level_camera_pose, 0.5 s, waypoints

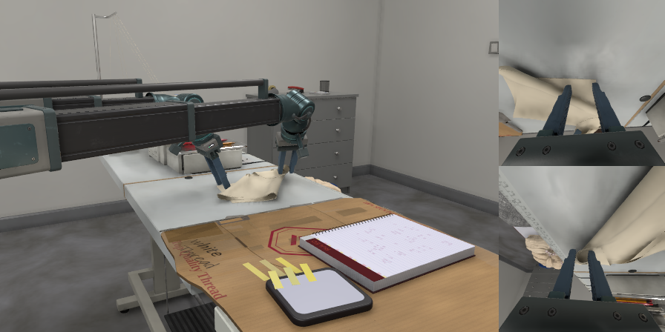R 106 302 1173, -6 83 56, -99 3 -16, 22. L -76 324 1113, 34 92 19, -48 0 88, 38. Camera 335, 0 24 97, 100 0 0
R527576543494583556401503484022 L481581528534592519452500588038

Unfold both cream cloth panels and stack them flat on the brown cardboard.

R526575543494583556401503484000 L481582528532593518452499588038
